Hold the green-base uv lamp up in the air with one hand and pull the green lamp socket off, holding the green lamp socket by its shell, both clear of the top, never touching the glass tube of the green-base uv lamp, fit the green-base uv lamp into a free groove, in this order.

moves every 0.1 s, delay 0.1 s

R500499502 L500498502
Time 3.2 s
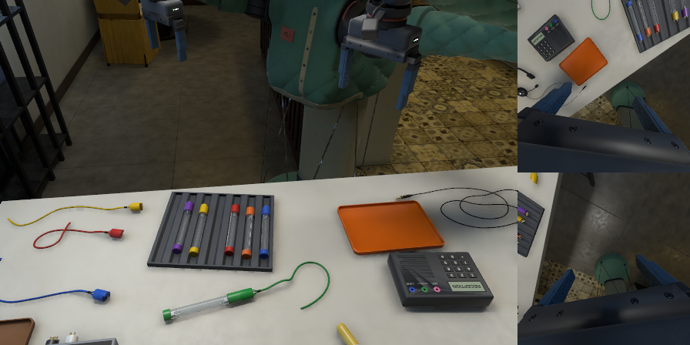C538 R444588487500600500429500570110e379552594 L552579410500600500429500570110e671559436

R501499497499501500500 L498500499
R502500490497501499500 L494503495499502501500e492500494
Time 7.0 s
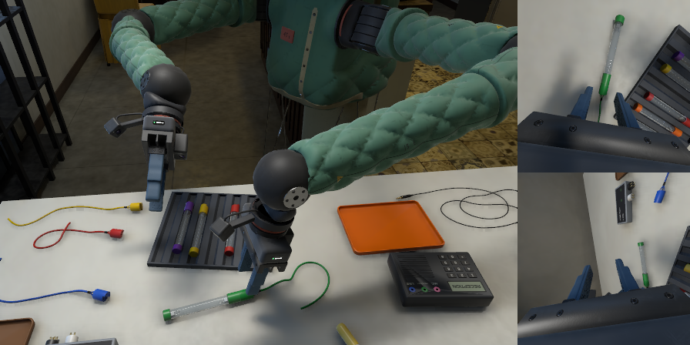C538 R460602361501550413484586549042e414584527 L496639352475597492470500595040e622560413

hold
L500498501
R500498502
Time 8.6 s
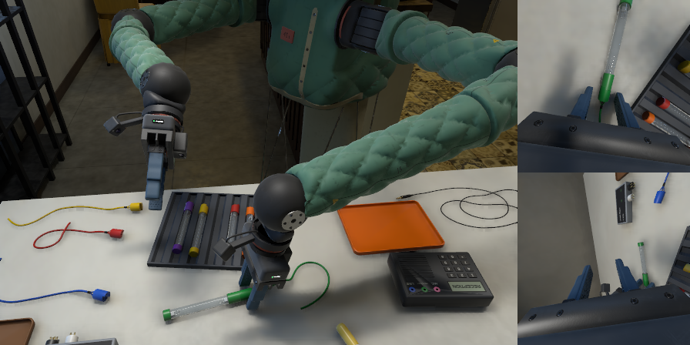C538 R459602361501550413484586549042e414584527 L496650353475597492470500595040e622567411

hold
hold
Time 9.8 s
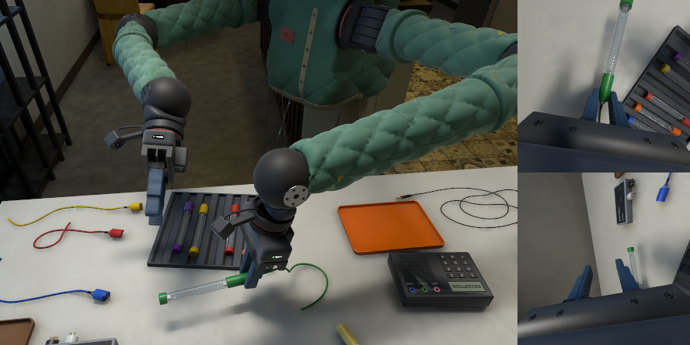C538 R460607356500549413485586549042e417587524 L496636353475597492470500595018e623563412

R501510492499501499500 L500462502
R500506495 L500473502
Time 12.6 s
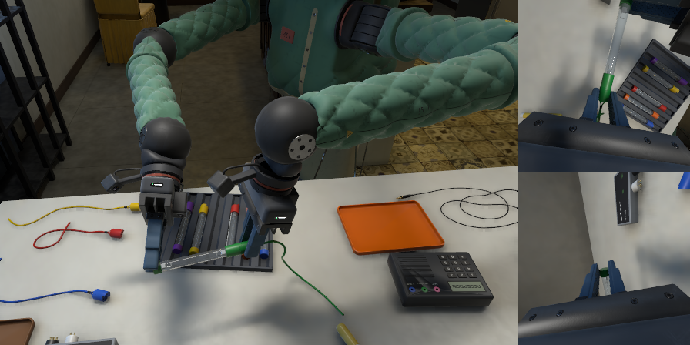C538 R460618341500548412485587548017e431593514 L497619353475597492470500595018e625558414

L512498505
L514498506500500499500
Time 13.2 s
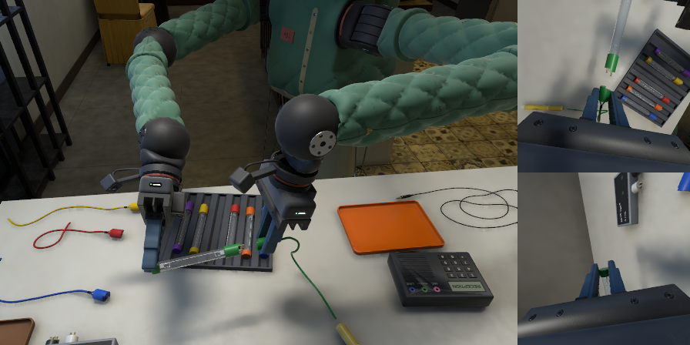C538 R460618341500548412485587548017e431593514 L504619355475597492470500595018e632560416

L505498503
hold
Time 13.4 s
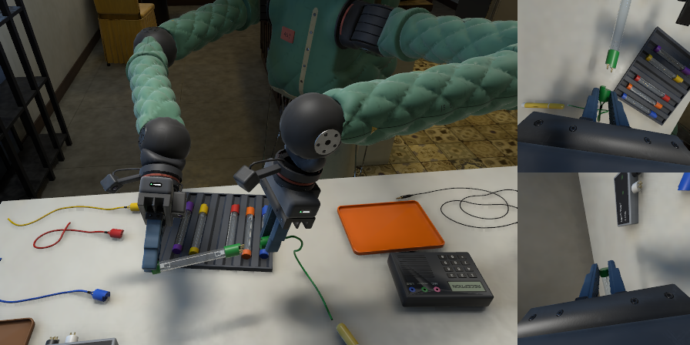C538 R460618341500548412485587548017e431593514 L505618355475597492470500595018e633559416

L501498502
hold
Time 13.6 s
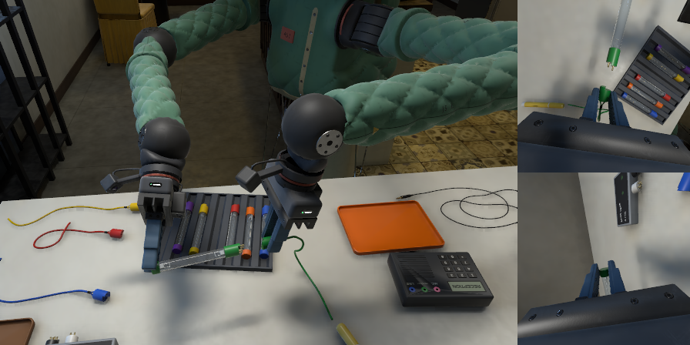C538 R460618341500548412485587548017e431593514 L506619355475597492470500595018e634560416

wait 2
R500498505501498501500 L497505501
R500499507502496503500 L493515500
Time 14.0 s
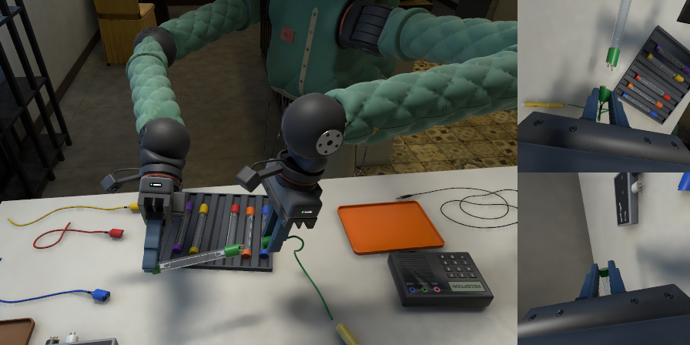C538 R460618341500548412485587548017e431593514 L506619356475597492470500595018e634560416

R499501511504492506500 L488532498
R498503514507489509500 L484544496e473510490
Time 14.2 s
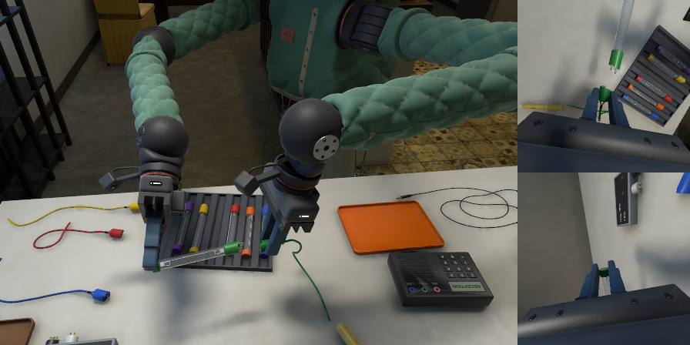C538 R460618343502550413480585549017e429592515 L504623355475597492470500596018e631562415

R497504516508488510500 L485549496
R498504517508487511500 L488545497
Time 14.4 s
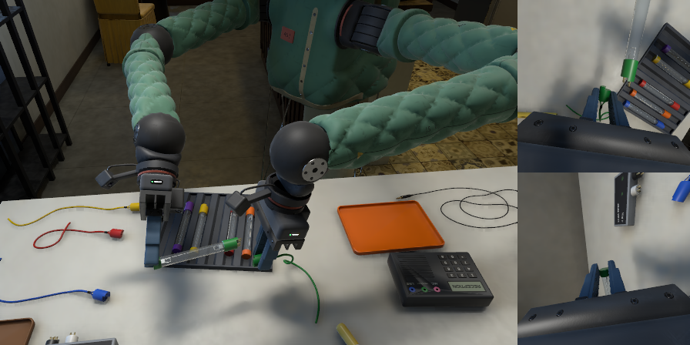C538 R459619345505555417470581551017e427590516 L500634354476597493470500596018e626563413

R498503518509486511500 L494537499
R498502517509486511500 L497523501
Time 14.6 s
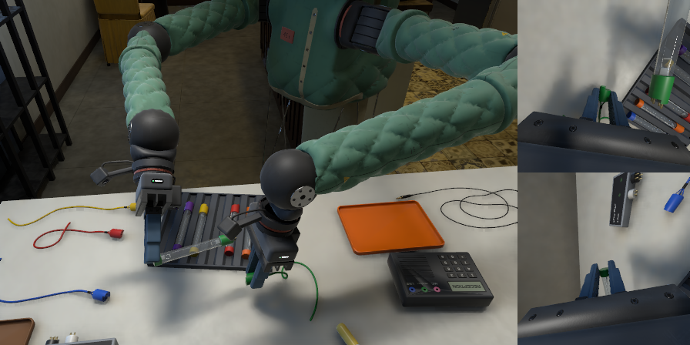C538 R459620348507559419461576552017e426589517 L498642353476597493470500595018e625565412

R498503518508486511500 L500513502e488506496
R497504518508487511500 L500506502500500500500
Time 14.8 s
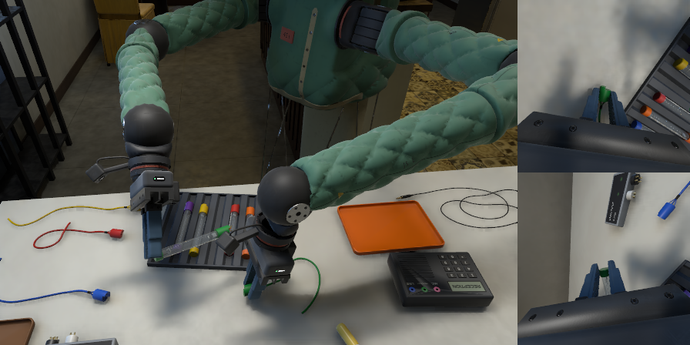C538 R458622352511566426448568552017e425588518 L498649353475597492470500595018e624567412

R496504518509487511500 L500502502
R497504518509487511500 L500500501
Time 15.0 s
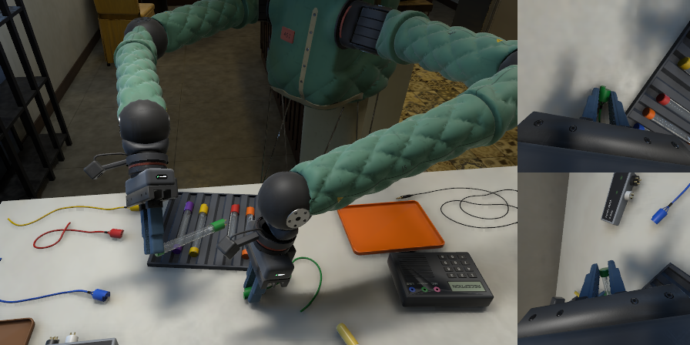C538 R458622354512569429440562550017e424587518 L498650353475597492470500596018e623567412

R497504517509487511500
R497503518509486511500
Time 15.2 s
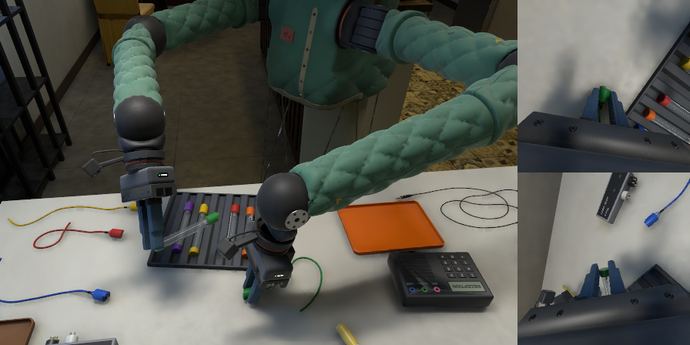C538 R457624358513575435431554548017e424586519 L497650353476597492470500596018e623567411

R497502517508486510500 L500498502
R496503518508487511500
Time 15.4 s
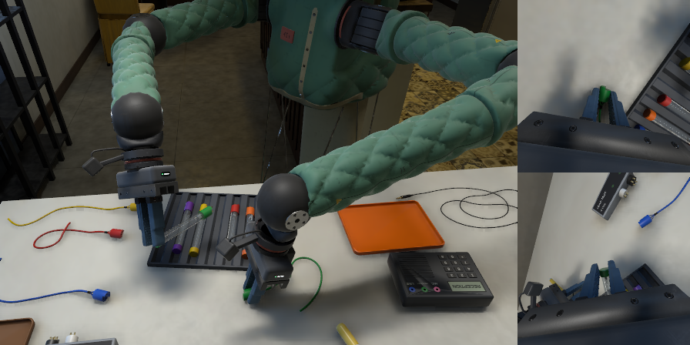C538 R456625361513580441422545544017e424584519 L497650353475597493470500595018e623567411

R495503518508487511500
R496503518509487511500
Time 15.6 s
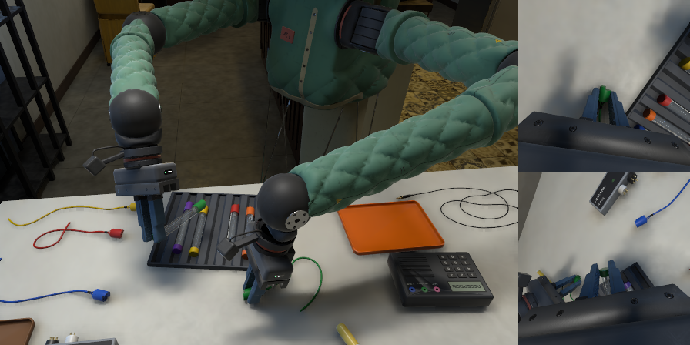C538 R455626364512584447415536538017e424583519 L497650353475597492470500595018e623567411

R495503518509487511500
R495504517509487511500
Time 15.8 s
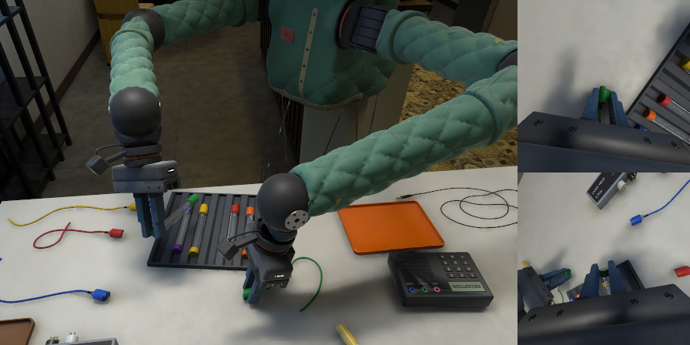C538 R454627368510588454409527531017e424582519 L497650353476597492470500595018e623567411

R495508517508487511500
R496513517508487511500
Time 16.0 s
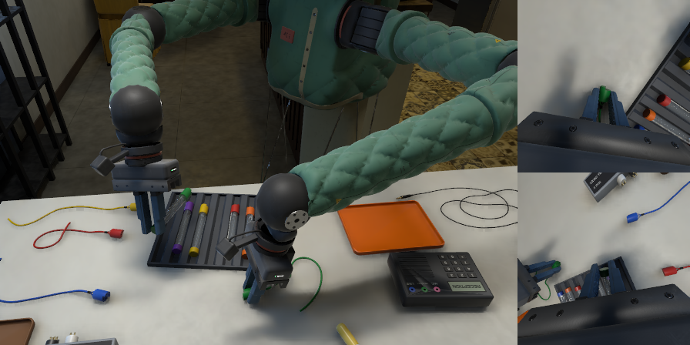C538 R453629372506592462403515521017e424579519 L497650353475597493470500595018e623567411

R495518515507488510500
R497519512506491508500
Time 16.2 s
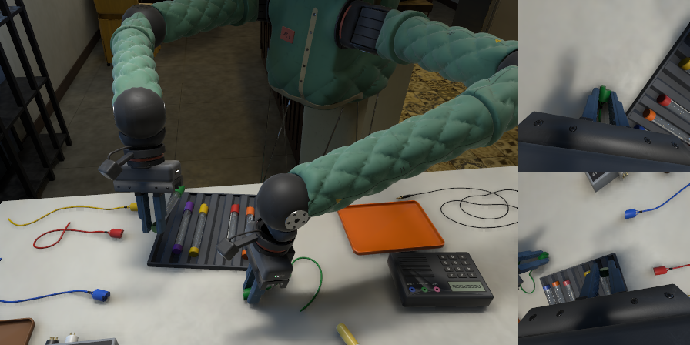C538 R452631375503594466401508514017e424579519 L497650353475597493470500595018e623567411

R498516508504495505500
R499509505502497502500
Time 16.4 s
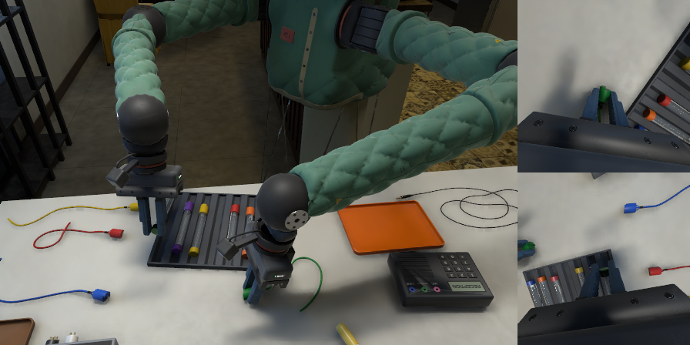C538 R452637377499596471400501507017e425580518 L497650353475597493470500595018e623567411

hold
hold
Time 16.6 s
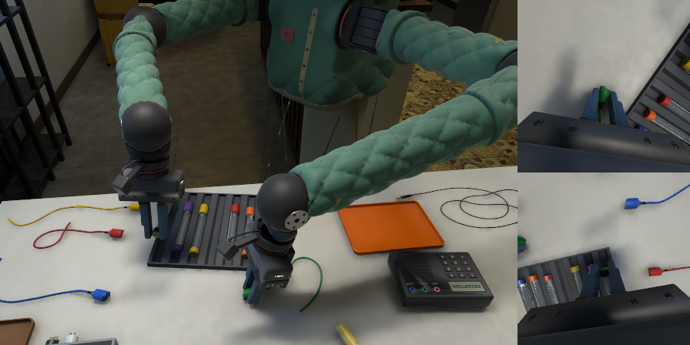C538 R451638378499596472400500505017e425581518 L497650353475597493470500595018e623567411

hold
hold
R501500501
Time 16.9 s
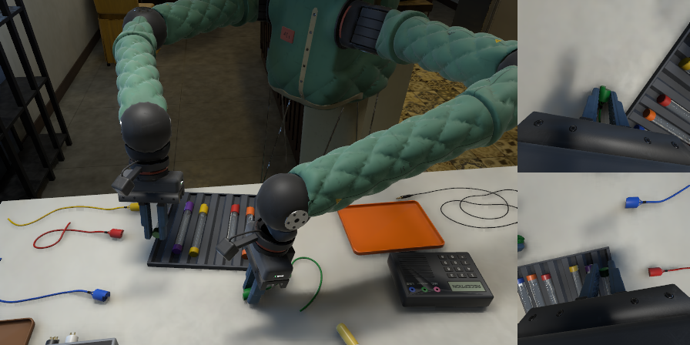C538 R451639378499596472400500505017e425581518 L497650353475597492470500595018e623567411

R501503500499499500500
R501508500
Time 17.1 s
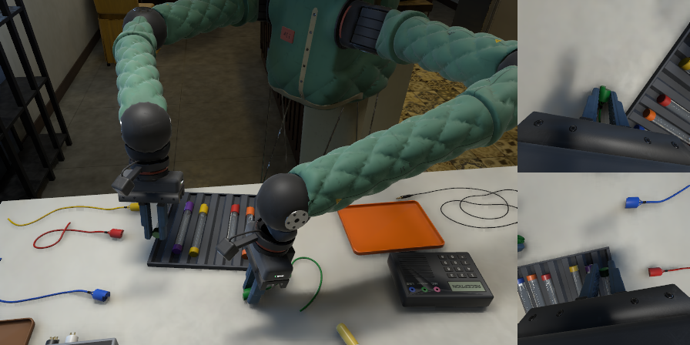C538 R451639378499596472400500505017e425581518 L497650353475597493470500595018e623567411

R500511501
R500512502
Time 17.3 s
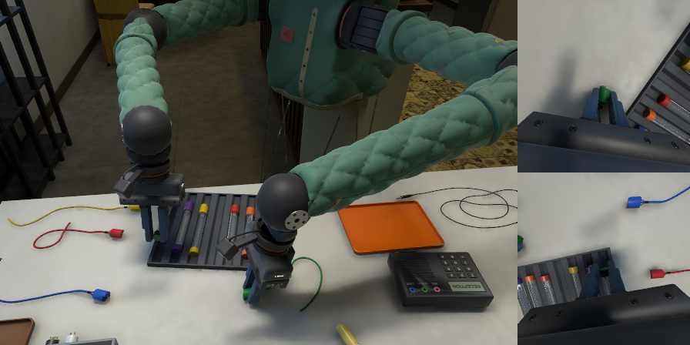C538 R452641377499596472400500504017e425582518 L497650353475597493470500595018e623567411

R500510502
R500508502
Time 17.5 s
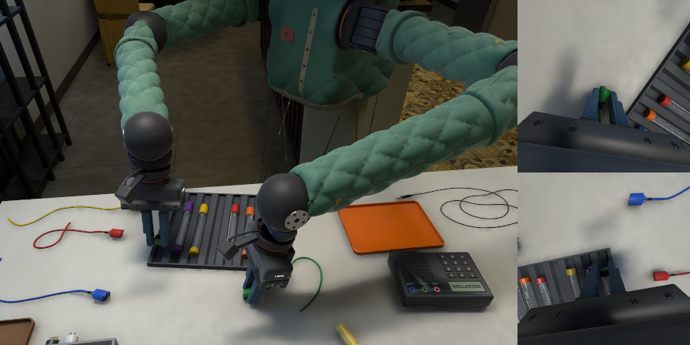C538 R452644377499596471400500504017e425584518 L497650353475597493470500595018e623567411

R500506501
R500504501
